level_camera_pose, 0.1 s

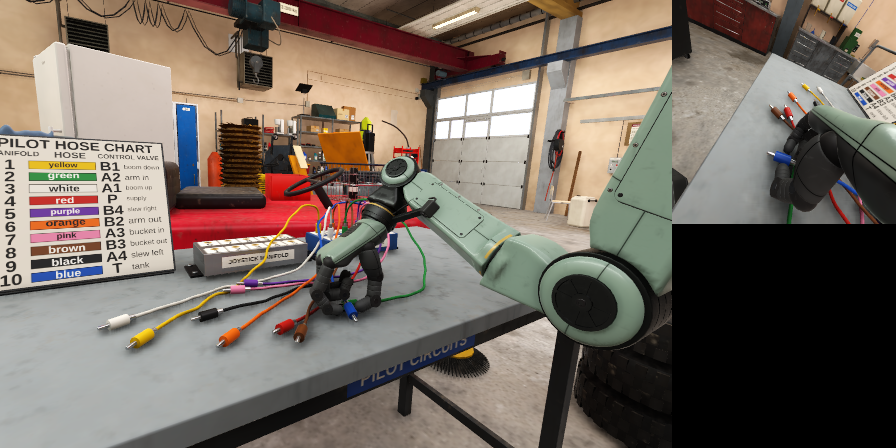R 30 249 527, 6 98 -17, -94 0 -33, 10, tips 22 36 129, 23 77 130, 8 52 90, -13 48 80. Camera 1100, 1 18 98, 100 -4 0
R507562382506598483406500467010t500500500i500500500m500500500r500500500

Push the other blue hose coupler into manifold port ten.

R507562382506598483405500467003t500505500i500496500m500500501
